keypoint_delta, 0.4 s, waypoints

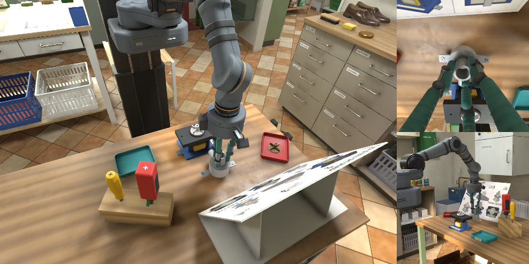R 81 551 443, 1 100 1, -40 1 -92, 31. Base. Camera 637, 1 70 71, 100 -2 0

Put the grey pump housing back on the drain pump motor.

R482401529495501492504501508
